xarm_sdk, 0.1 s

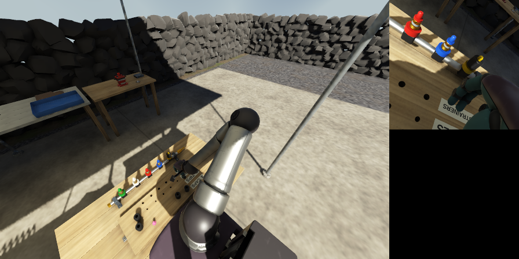R 369 -156 95, -1 -1 -100, 99 -12 -1, 48, tips 15 15 124, 24 79 125, 6 78 126, -10 41 66, -21 39 60. Base. Camera -1 92 887, 51 -53 -68, -72 -69 0
arm.set_servo_cartesian([369.1, -155.9, 94.5, -179.6, 0.8, 83.2])
arm.set_gripper_position(429)
arm.move_thumb(15.0, 14.9, 124.0)
arm.move_index(24.0, 78.6, 125.2)
arm.move_middle(6.2, 78.2, 125.5)
arm.move_ring(-9.7, 40.5, 66.1)
arm.move_little(-21.4, 39.4, 59.6)
base.move(0.0, 0.0, 0.0)

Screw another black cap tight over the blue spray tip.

arm.set_servo_cartesian([334.3, -148.7, 89.8, -179.3, 0.4, 118.2])
arm.move_thumb(14.5, 14.8, 124.1)
arm.move_index(23.9, 78.4, 125.1)
arm.move_middle(6.3, 78.8, 125.7)
arm.move_ring(-9.8, 40.7, 65.6)
arm.move_little(-21.1, 39.5, 59.1)
base.move(0.2, 0.0, 0.0)
